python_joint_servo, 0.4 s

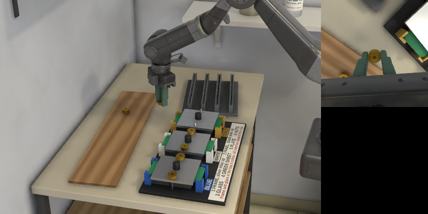R joints -3 58 62 0 60 -53, 691 -37 73, 1 0 -100, -83 56 0, 26. Torso joints 469. Base. Camera 17 1526 948, 35 -81 -47, -92 -39 -2
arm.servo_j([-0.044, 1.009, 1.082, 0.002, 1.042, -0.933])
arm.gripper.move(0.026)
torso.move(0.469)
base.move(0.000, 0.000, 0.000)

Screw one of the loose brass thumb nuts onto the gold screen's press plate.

arm.servo_j([-0.041, 0.823, 1.418, -0.002, 0.900, -1.226])
arm.gripper.move(0.000)
